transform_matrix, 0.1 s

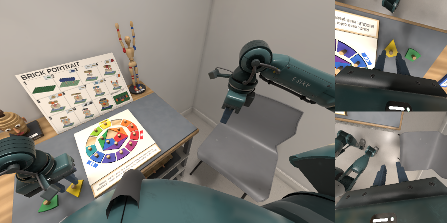R 352 -291 205, 0 0 -100, 71 -70 -1, 28. L 307 269 68, -1 0 -100, -40 92 1, 28. Base. Camera 108 -19 532, 69 -17 -71, -24 -97 0
right matrix: 0.703 0.711 -0.003 0.352 0.711 -0.703 0.004 -0.291 0.001 -0.005 -1.000 0.205; gripper: 0.028
left matrix: -0.917 -0.398 -0.012 0.307 -0.398 0.917 0.000 0.269 0.010 0.005 -1.000 0.068; gripper: 0.028
base: 0.000 0.000 0.000

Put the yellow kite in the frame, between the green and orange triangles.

left matrix: -0.917 -0.398 -0.012 0.307 -0.398 0.917 0.002 0.270 0.010 0.006 -1.000 0.062
